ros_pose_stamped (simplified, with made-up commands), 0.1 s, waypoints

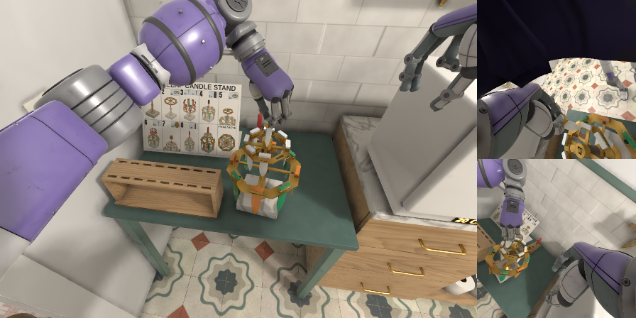R 460 -221 1242, 0 0 -100, 97 25 0, 41, tips 15 19 124, 23 75 125, 7 75 126, -10 40 66. L 536 -2 1120, 17 -17 -97, 68 74 0, 7, tips 15 -35 124, 23 -58 125, 6 -57 125, -10 -43 56. Base. Camera 123 12 1400, 70 10 -71, 14 -99 0
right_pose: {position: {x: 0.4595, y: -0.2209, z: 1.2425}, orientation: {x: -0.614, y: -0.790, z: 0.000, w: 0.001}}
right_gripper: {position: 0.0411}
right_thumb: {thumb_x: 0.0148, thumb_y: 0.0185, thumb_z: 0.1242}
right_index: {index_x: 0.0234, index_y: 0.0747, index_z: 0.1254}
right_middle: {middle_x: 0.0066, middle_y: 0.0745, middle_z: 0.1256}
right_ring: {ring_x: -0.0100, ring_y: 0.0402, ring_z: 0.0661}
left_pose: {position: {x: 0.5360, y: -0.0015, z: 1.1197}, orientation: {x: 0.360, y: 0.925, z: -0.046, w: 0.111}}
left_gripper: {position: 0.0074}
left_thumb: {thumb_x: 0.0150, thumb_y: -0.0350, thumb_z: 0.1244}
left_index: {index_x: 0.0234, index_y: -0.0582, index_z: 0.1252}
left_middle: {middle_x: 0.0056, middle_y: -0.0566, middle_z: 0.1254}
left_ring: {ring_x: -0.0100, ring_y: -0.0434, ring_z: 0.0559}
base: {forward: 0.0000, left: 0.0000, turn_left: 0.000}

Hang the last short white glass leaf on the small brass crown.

right_pose: {position: {x: 0.4597, y: -0.2211, z: 1.2427}, orientation: {x: -0.613, y: -0.790, z: -0.006, w: -0.005}}
right_gripper: {position: 0.0418}
right_thumb: {thumb_x: 0.0148, thumb_y: 0.0180, thumb_z: 0.1242}
right_index: {index_x: 0.0233, index_y: 0.0749, index_z: 0.1253}
right_middle: {middle_x: 0.0065, middle_y: 0.0743, middle_z: 0.1256}
right_ring: {ring_x: -0.0100, ring_y: 0.0402, ring_z: 0.0662}
left_pose: {position: {x: 0.5368, y: -0.0311, z: 1.1095}, orientation: {x: 0.434, y: 0.893, z: -0.050, w: 0.107}}
left_gripper: {position: 0.0000}
left_thumb: {thumb_x: 0.0155, thumb_y: -0.0482, thumb_z: 0.1203}
left_index: {index_x: 0.0226, index_y: -0.0528, index_z: 0.1231}
left_middle: {middle_x: 0.0054, middle_y: -0.0495, middle_z: 0.1222}
left_ring: {ring_x: -0.0100, ring_y: -0.0425, ring_z: 0.0559}
base: {forward: 0.0006, left: -0.0001, turn_left: 0.000}
